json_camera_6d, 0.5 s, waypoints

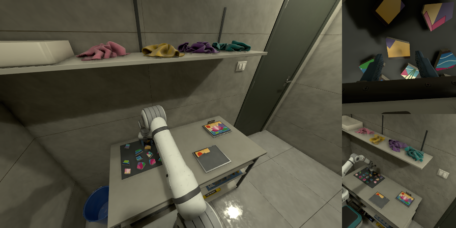R -204 260 980, 0 83 56, 100 -1 1, 60. Base. Camera 824, 0 -83 -56
{"arm": {"position": [-0.204, 0.260, 0.980], "rotation": [-0.017, -0.557, 0.830, 1.000, -0.013, 0.011], "gripper": 0.060}, "base": [0.000, 0.000, 0.000]}

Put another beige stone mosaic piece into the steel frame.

{"arm": {"position": [-0.204, 0.278, 0.993], "rotation": [-0.001, -0.558, 0.830, 1.000, 0.003, 0.004], "gripper": 0.060}, "base": [0.000, 0.000, 0.000]}
